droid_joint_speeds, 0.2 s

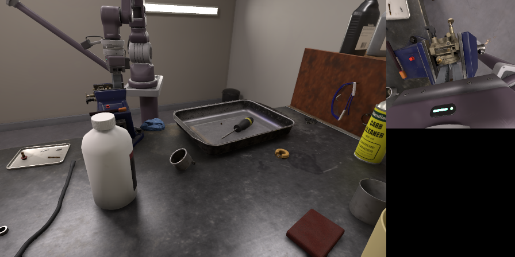R joints 3 6 4 145 -4 26 -109, 329 -51 998, 5 -2 -100, -92 -39 -4, 11. Camera 1059 171 1256, -89 6 -46, 5 100 3

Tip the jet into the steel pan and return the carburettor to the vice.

[-0.01, 0.02, 0.00, 0.02, -0.01, -0.04, 0.02, 1.00]
